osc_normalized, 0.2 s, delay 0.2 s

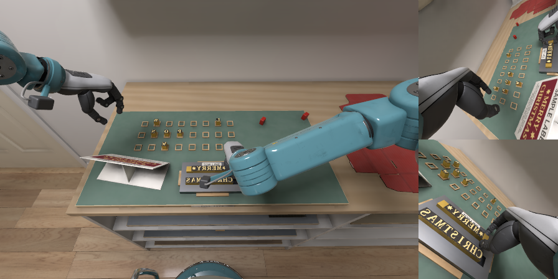R 410 -60 46, 4 1 -100, 100 0 4, 4, tips 15 34 124, 15 62 126, 7 44 64. L 486 254 192, 0 0 -100, -82 57 0, 18, tips 15 -24 124, 16 -70 125, 7 -44 74. Base. Head 0 52. Camera 142 0 519, 62 0 -78, 0 -100 0

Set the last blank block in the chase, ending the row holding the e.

[-0.005, -0.001, 0.005, 0.015, -0.003, -0.001, 0.95, -0.010, -0.034, 0.009, -0.004, 0.040, 0.010, 0.000, 0.000, 0.000, 0.000, 0.000, 0.000, 0.000, 0.000, 0.000, 0.64, 0.000, 0.000, 0.000, 0.000, 0.000, 0.000, 0.000, 0.000, 0.000, 0.000, 0.000, 0.000, 0.000, 0.000]
